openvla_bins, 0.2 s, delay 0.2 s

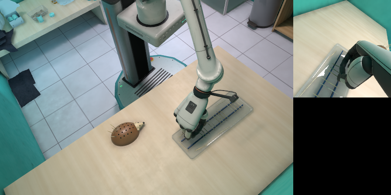R 212 144 1010, 28 54 79, -72 66 -19, 0, tips 25 58 154, 27 74 155, 9 62 100, -14 58 89, -30 57 80. Base. Camera 954, -11 -54 -83

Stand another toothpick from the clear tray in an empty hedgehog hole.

130 128 121 128 128 128 1 128 128 128 128 128 128 128 128 128 128 128 128 128 128 128 128 128 128
